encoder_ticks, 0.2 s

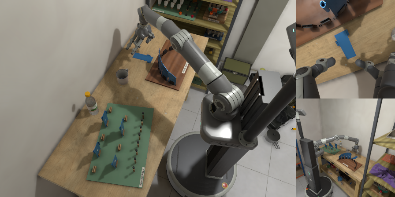R joints 42 67 -14 39 -9 85 -126, 597 -563 137, 6 -2 -100, 65 76 2, 56, tips 0 -41 164, 30 125 157, 0 38 166, -30 125 157. Torso joints 859. Base. Camera 361 697 1338, 9 -55 -83, -99 -15 0
2532,2815,1893,2488,1940,3015,618,56,0,-41,164,30,125,157,0,38,166,-30,125,157,859,0,0,2048

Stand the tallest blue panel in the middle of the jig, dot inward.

2539,2835,1920,2482,1936,2988,532,56,0,-40,163,30,125,157,0,39,166,-30,125,157,859,0,0,2048
